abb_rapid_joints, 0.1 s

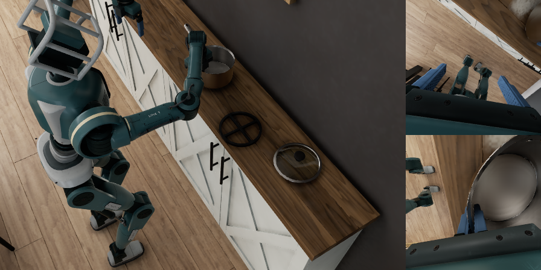R joints 86 6 -78 63 -102 96 -43, 554 1 984, 6 2 -100, 98 16 6, 6. L joints 122 52 -87 111 -60 108 -96, 363 213 1175, 0 0 -100, 34 -94 0, 110. Torso joints 397. Camera -89 -1110 2298, 30 51 -80, 86 -51 0
T_ROB_R: MoveAbsJ [85.5,5.5,-77.8,63.0,-101.6,95.7,-43.5], vmax, fine, tool0;
T_ROB_R: g_MoveTo 6.2;
T_ROB_L: MoveAbsJ [121.9,52.1,-87.2,111.4,-60.4,107.7,-95.5], vmax, fine, tool0;
T_ROB_L: g_MoveTo 110.0;
Set_torso [397.1];

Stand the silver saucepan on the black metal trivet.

T_ROB_R: MoveAbsJ [87.3,11.2,-76.1,69.8,-100.1,98.0,-42.3], vmax, fine, tool0;
T_ROB_R: g_MoveTo 0.0;
T_ROB_L: MoveAbsJ [121.9,52.1,-87.2,111.5,-60.3,107.7,-95.4], vmax, fine, tool0;
